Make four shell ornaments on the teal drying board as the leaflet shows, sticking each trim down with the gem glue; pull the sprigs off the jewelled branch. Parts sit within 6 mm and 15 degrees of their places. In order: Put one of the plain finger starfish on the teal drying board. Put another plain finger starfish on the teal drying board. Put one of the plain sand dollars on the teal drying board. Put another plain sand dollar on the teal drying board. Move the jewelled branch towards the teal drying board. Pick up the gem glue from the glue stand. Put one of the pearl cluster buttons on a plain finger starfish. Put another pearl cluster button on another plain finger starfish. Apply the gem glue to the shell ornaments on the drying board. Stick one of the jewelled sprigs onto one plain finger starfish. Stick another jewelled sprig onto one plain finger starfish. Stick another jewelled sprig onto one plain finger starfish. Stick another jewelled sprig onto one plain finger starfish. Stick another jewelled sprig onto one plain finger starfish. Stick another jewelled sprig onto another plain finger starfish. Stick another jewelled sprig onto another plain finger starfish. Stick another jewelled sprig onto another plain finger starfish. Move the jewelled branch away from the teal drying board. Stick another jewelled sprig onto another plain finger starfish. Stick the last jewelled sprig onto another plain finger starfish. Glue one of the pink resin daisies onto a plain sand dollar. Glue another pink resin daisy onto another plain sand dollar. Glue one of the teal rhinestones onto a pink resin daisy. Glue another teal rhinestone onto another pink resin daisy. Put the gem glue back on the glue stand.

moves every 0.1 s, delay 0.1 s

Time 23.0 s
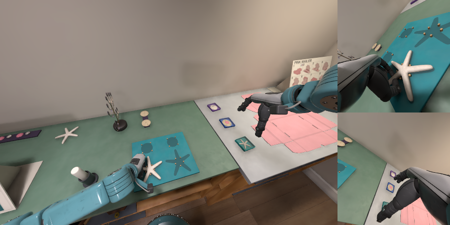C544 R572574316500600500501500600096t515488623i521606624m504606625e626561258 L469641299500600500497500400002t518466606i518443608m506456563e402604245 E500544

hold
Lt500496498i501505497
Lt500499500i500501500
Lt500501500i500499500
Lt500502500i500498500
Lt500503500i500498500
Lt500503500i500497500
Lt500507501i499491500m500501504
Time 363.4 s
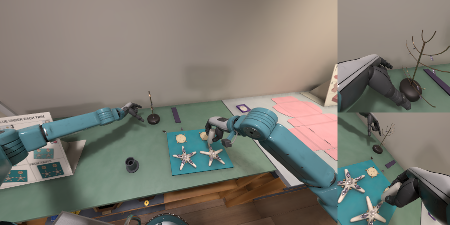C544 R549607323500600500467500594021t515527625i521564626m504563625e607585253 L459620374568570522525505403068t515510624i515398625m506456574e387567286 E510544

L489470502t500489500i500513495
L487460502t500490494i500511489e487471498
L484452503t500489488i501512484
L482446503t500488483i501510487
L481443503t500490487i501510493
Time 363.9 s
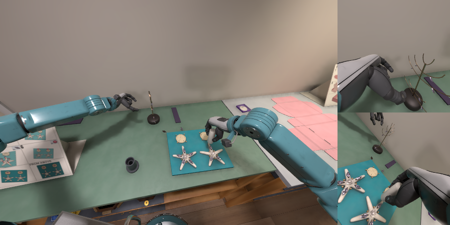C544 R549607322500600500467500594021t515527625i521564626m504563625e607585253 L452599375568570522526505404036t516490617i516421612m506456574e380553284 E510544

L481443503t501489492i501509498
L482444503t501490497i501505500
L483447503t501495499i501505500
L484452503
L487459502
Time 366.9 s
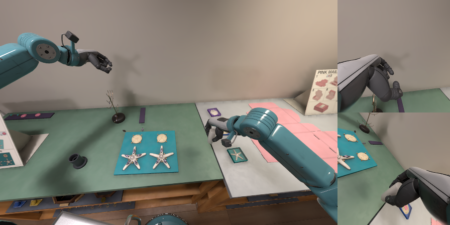C544 R549608323500600500467500594021t515527625i521564626m504563625e607585253 L437554378567571522525505403013t517473607i517433608m506457574e376539281 E510544

hold
hold
hold
hold
hold
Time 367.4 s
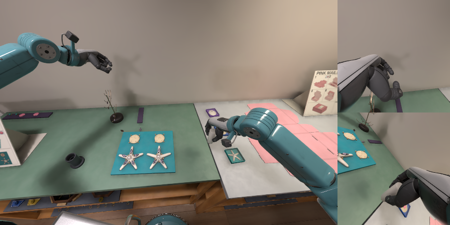C544 R549608323500600500467500594021t515527625i521564626m504563625e607585253 L437554378568571521525505403013t517473607i517433608m506457574e377539281 E510544

hold
hold
L503508502496498500500
R499500500 L506518504492496500500
R493500499500499500500 L509531506486494501500
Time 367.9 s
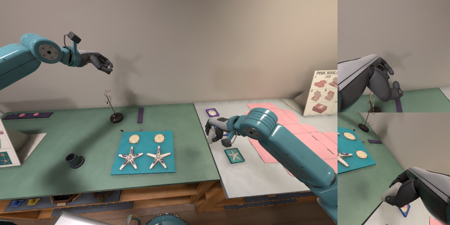C544 R549608323500600500467500594021t515527625i521564626m504563625e607585254 L438556378567571520527501404013t517473607i517433608m506457574e377539282 E510544

R485501498500497500500 L511540506482491501500
R476501497500494501500 L514550505478487502500
R468501497500493501500 L515557504476483504500
R459502496500491501500 L516560501476480506500e529506529
R453502494500490502500 L515559497478479508500e530506526
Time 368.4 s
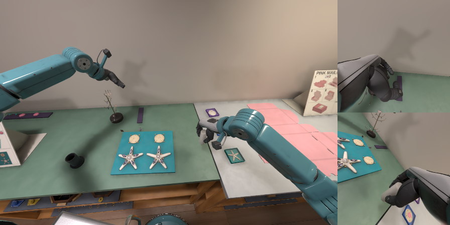C544 R537608321499600500459500591021t515527625i521564626m504563625e602587257 L444582380561579506549469419013t517473607i517433608m506457574e387542293 E510544

R451502494500489502500 L513556492480478510500e532508525
R450502494500489501500 L512554488481476512500e535511524
R449502493500488501500 L512551485484475513500e537513522
R449502494500488502500 L512547482486476515500e539514519
R449502494500489502500t499508498i500495499m500498499 L511541478489476517500e539514516
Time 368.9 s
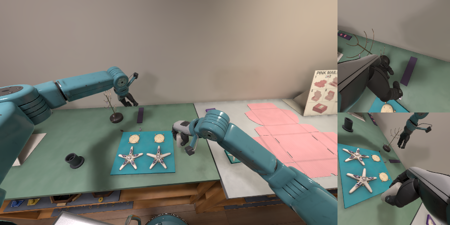C544 R510609318497600499441499580021t515527625i521564626m504563625e586590267 L450611374542591499584461461013t517473607i517433608m506457574e404548306 E510544

R451502494500489502500 L511537475492475519500
R455502494500490502500 L511531473494476520500
R460503495500491502500 L511526473496479520500
R467507496500493501500 L509522477498484517500
R475511497500495501500 L507520483500489512500
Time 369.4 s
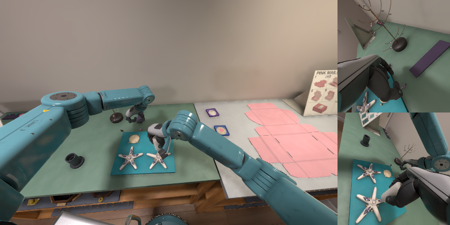C544 R484612315495600498426498567021t514528624i521564626m504563625e566590274 L455630359506600499600494507013t517473607i517433608m506457574e429558312 E510544

R486513498500497501500t502508498i500494498 L504518491500494506500
R495512499t502506499i500495499 L501515497500498502500
R500508499t502505499m500498500 L500510500
R500504500 L500505500
hold
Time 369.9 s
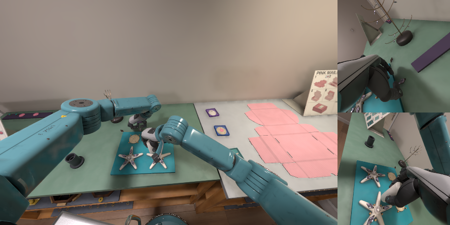C544 R480617315494600498424497565021t515527625i521564626m504563625e564591272 L455637357500600500599500512013t517473607i517433608m506457574e434563311 E510544

Rm500499499
L500500500
hold
hold
Rt500507498 L500500500500502500500
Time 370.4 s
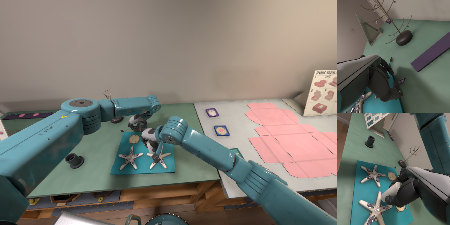C544 R480617315494600498424497565021t515527625i521564626m504563625e564591272 L455637357500600500599500512013t517473607i517433608m506457574e434563311 E510544

L501500499500505501500
R501500499 L501500499500505501500
Rt501507499 L501501499500504500500
R500500499m500498499 L500501500500503500500
R500500499i500494498 L500500500
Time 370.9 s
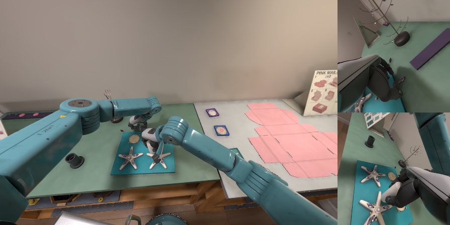C544 R480617315494600498424497565021t514528624i521564626m504563625e565592272 L456637356500600500600500504013t517473607i517433608m506457574e433562311 E510544

hold
hold
Rt502508498
hold
hold
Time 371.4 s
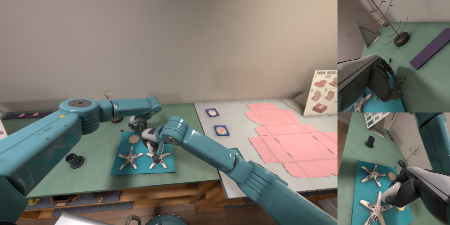C544 R480617314494600498424497565021t515527625i522563626m504563624e565592272 L456637356499600500600501504013t517473607i517433608m506457574e433562311 E510544

L500501501
R500500500501500500500 L500504501
L500505502
L500505502
L500505502
